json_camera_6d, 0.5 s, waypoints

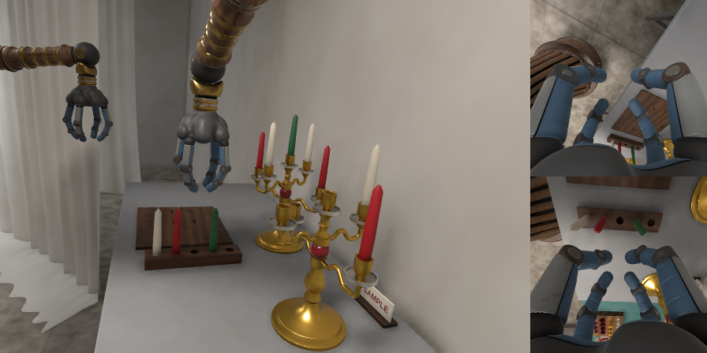R -162 16 817, -11 97 23, 92 18 -34, 36, tips 0 -28 179, 27 0 179, 0 28 179, -28 0 179. L -650 -151 1192, -11 97 24, -5 -24 97, 59, tips 0 40 179, 39 0 179, 0 -39 179, -39 0 179. Camera 468, 11 -97 -24
{"right": {"position": [-0.162, 0.016, 0.817], "rotation": [0.369, -0.178, 0.912, 0.923, 0.182, -0.338], "gripper": 0.036, "thumb": [0.000, -0.028, 0.179], "index": [0.027, 0.000, 0.179], "middle": [0.000, 0.028, 0.179], "ring": [-0.028, 0.000, 0.179]}, "left": {"position": [-0.650, -0.151, 1.192], "rotation": [-0.993, -0.091, -0.073, -0.049, -0.243, 0.969], "gripper": 0.059, "thumb": [0.000, 0.040, 0.179], "index": [0.039, 0.000, 0.179], "middle": [0.000, -0.039, 0.179], "ring": [-0.039, 0.000, 0.179]}}

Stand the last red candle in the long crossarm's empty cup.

{"right": {"position": [-0.225, 0.049, 0.847], "rotation": [0.355, -0.183, 0.917, 0.928, 0.184, -0.323], "gripper": 0.036, "thumb": [0.000, -0.028, 0.178], "index": [0.028, 0.000, 0.179], "middle": [0.000, 0.028, 0.179], "ring": [-0.028, 0.000, 0.179]}, "left": {"position": [-0.649, -0.151, 1.192], "rotation": [-0.993, -0.090, -0.073, -0.049, -0.243, 0.969], "gripper": 0.059, "thumb": [0.000, 0.041, 0.180], "index": [0.039, 0.000, 0.179], "middle": [0.000, -0.039, 0.179], "ring": [-0.039, 0.000, 0.179]}}
